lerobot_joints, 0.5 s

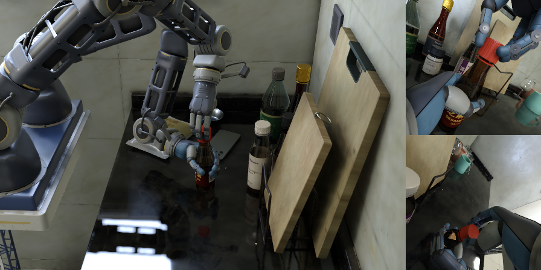R joints -10 41 29 96 138 -83 -22, 633 12 171, 0 0 -100, -21 -98 0, 23, tips 6 20 104, 18 55 105, 3 58 105, -10 47 101. L joints 15 67 15 133 140 87 -121, 638 -14 74, 30 -94 -19, -95 -30 -2, 13, tips 12 -26 102, 18 -55 103, 3 -48 104, -10 -54 100. Torso joints 572. Camera 654 -1010 807, -2 84 -54, 100 3 1
{"right_j1.pos": -10.1, "right_j2.pos": 41.2, "right_j3.pos": 28.6, "right_j4.pos": 95.5, "right_j5.pos": 138.4, "right_j6.pos": -83.2, "right_j7.pos": -21.6, "right_grip.pos": 29, "right_thumb_x.pos": 6.0, "right_thumb_y.pos": 20.5, "right_thumb_z.pos": 103.6, "right_index_x.pos": 18.0, "right_index_y.pos": 54.5, "right_index_z.pos": 105.3, "right_middle_x.pos": 2.8, "right_middle_y.pos": 58.2, "right_middle_z.pos": 105.4, "right_ring_x.pos": -10.3, "right_ring_y.pos": 47.2, "right_ring_z.pos": 101.1, "left_j1.pos": 15.3, "left_j2.pos": 66.5, "left_j3.pos": 15.1, "left_j4.pos": 133.2, "left_j5.pos": 140.4, "left_j6.pos": 86.8, "left_j7.pos": -120.6, "left_grip.pos": 16, "left_thumb_x.pos": 12.0, "left_thumb_y.pos": -25.6, "left_thumb_z.pos": 102.4, "left_index_x.pos": 17.9, "left_index_y.pos": -54.9, "left_index_z.pos": 103.5, "left_middle_x.pos": 3.4, "left_middle_y.pos": -47.6, "left_middle_z.pos": 104.3, "left_ring_x.pos": -9.8, "left_ring_y.pos": -54.0, "left_ring_z.pos": 100.4, "t1.pos": 571.6}

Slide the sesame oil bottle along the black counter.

{"right_j1.pos": -10.2, "right_j2.pos": 42.1, "right_j3.pos": 28.0, "right_j4.pos": 93.5, "right_j5.pos": 141.1, "right_j6.pos": -85.1, "right_j7.pos": -18.8, "right_grip.pos": 11, "right_thumb_x.pos": 25.9, "right_thumb_y.pos": 57.4, "right_thumb_z.pos": 85.6, "right_index_x.pos": 16.9, "right_index_y.pos": 34.1, "right_index_z.pos": 97.4, "right_middle_x.pos": 3.5, "right_middle_y.pos": 43.3, "right_middle_z.pos": 99.5, "right_ring_x.pos": -10.8, "right_ring_y.pos": 48.4, "right_ring_z.pos": 101.5, "left_j1.pos": 15.4, "left_j2.pos": 66.4, "left_j3.pos": 15.0, "left_j4.pos": 133.2, "left_j5.pos": 140.2, "left_j6.pos": 86.6, "left_j7.pos": -120.5, "left_grip.pos": 0, "left_thumb_x.pos": 16.3, "left_thumb_y.pos": -52.7, "left_thumb_z.pos": 92.3, "left_index_x.pos": 16.9, "left_index_y.pos": -46.2, "left_index_z.pos": 101.1, "left_middle_x.pos": 3.9, "left_middle_y.pos": -40.4, "left_middle_z.pos": 101.6, "left_ring_x.pos": -9.1, "left_ring_y.pos": -47.6, "left_ring_z.pos": 98.2, "t1.pos": 571.4}
